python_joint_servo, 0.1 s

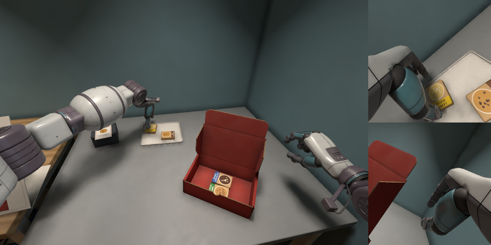R joints 25 33 11 128 41 -37 0, 697 -322 198, 74 19 -65, 62 17 76, 15, tips 22 33 153, 23 83 155, 9 54 93. L joints 101 33 -74 61 54 -57 36, 1007 266 76, 0 0 -100, -100 -6 0, 53, tips 21 -8 153, 21 -108 155, 9 -54 93. Torso joints 429. Base. Head 5 34. Camera 228 8 600, 83 7 -56, 9 -100 0
right.servo_j([0.441, 0.579, 0.184, 2.230, 0.708, -0.646, -0.005])
right.gripper.move(0.015)
right.move_thumb(0.022, 0.033, 0.153)
right.move_index(0.023, 0.083, 0.155)
right.move_middle(0.009, 0.054, 0.093)
left.servo_j([1.763, 0.580, -1.293, 1.070, 0.939, -0.996, 0.629])
left.gripper.move(0.053)
left.move_thumb(0.021, -0.008, 0.153)
left.move_index(0.021, -0.108, 0.155)
left.move_middle(0.009, -0.054, 0.093)
torso.move(0.429)
base.move(0.000, 0.000, 0.000)
head.move(0.087, 0.595)

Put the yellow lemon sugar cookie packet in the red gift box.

right.move_thumb(0.021, 0.034, 0.153)
left.servo_j([1.746, 0.577, -1.294, 1.069, 0.918, -0.986, 0.652])
left.gripper.move(0.054)
left.move_thumb(0.021, -0.007, 0.153)
left.move_middle(0.008, -0.055, 0.093)
